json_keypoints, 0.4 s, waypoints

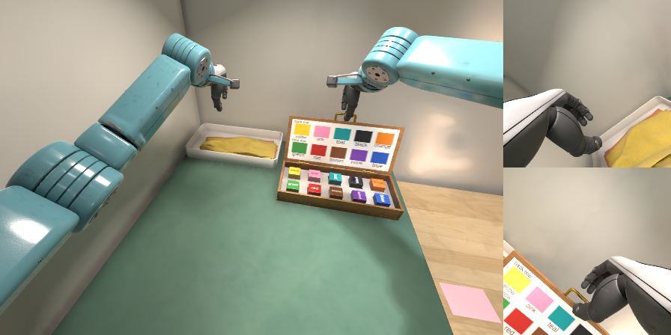R 731 -252 186, 21 -6 -98, 95 -21 21, 30, tips 15 24 125, 21 69 125, 4 70 125. L 781 87 193, 33 -4 -94, -94 10 -33, 33, tips 15 -23 124, 21 -71 125, 4 -71 125. Base. Head 0 40. Camera 174 0 460, 76 0 -64, 0 -100 0
{"right": {"points": [706.6, -245.7, 303.4, 707.7, -247.0, 180.9, 755.3, -257.8, 191.6], "thumb": [15.1, 24.5, 124.5], "index": [21.4, 69.0, 125.2], "middle": [4.0, 69.8, 125.4]}, "left": {"points": [741.7, 91.2, 306.3, 756.1, 89.4, 184.3, 805.8, 84.3, 201.7], "thumb": [15.1, -22.9, 124.3], "index": [21.5, -70.7, 125.4], "middle": [3.8, -70.8, 125.2]}, "base": [0.0, 0.0, 0.000], "head": [0.001, 0.701]}

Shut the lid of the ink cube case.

{"right": {"points": [705.5, -245.8, 286.5, 706.3, -247.0, 163.9, 754.3, -257.8, 174.6], "thumb": [15.0, 25.0, 124.5], "index": [21.4, 69.2, 125.2]}, "left": {"points": [741.8, 91.1, 305.9, 756.2, 89.3, 183.9, 806.0, 84.1, 201.3], "thumb": [15.2, -22.7, 124.3], "index": [21.4, -70.8, 125.4], "middle": [3.8, -70.9, 125.2]}, "head": [0.019, 0.702]}
